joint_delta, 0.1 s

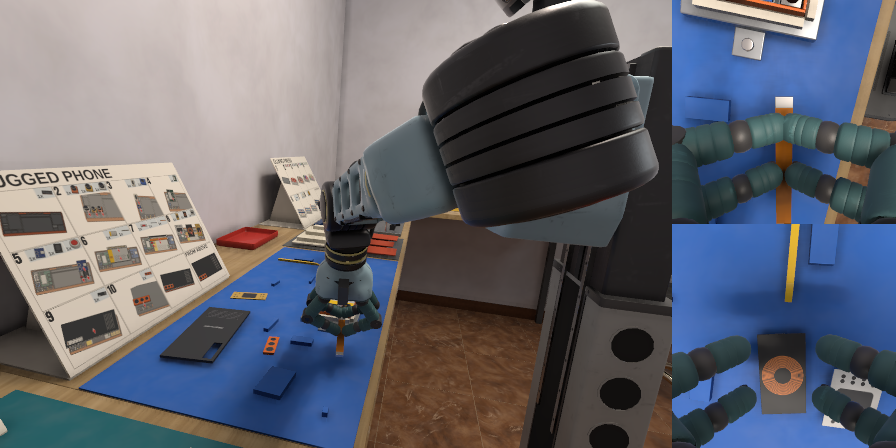R joints 93 66 -115 125 -116 63 -30, 427 -234 39, 26 2 -96, 11 -99 0, 35, tips 19 -26 110, 19 25 110, -19 26 110, -19 -26 110. L joints 86 71 -110 136 -104 58 -105, 330 170 38, 4 -28 -96, -99 -16 0, 0, tips 19 4 107, 19 -5 108, -19 -8 109, -19 9 110. Torso joints 655. Base. Camera 238 708 326, 20 -96 -21, -97 -21 6

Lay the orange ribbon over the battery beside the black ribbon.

R499501499500499499500501t500499500i500501500m500500500r500500500 L503325530450509515591500t500489491i500516484m500519481r500481481 B500500500
